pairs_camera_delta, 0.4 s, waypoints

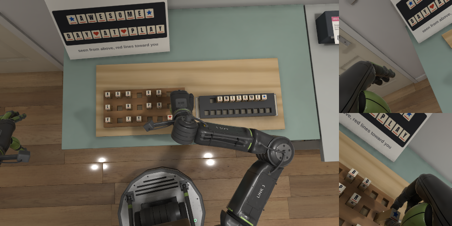R 24 -25 943, 1 15 99, -4 -99 15, 5, tips 15 31 124, 16 59 125, 7 44 66, -10 40 58, -21 40 53. L -455 66 819, 1 15 99, 20 97 -15, 96, tips 15 12 123, 21 -106 124, 4 -106 125, -13 -107 122, -28 -104 102. Base. Camera 1060, -1 -15 -99

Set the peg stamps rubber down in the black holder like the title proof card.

R: position x=+96 y=-27 z=+8 rotation rx=+0.0 ry=+0.5 rz=-0.1 grip=-5 thumb thumb_x=+1 thumb_y=+13 thumb_z=-4 index index_x=+2 index_y=-12 index_z=-4 middle middle_x=+0 middle_y=+1 middle_z=-4 ring ring_x=-1 ring_y=+2 ring_z=-2 little little_x=+0 little_y=+1 little_z=-2 | L: position x=+0 y=+0 z=+0 | base forward=+0 left=+0 turn_left=+0.0
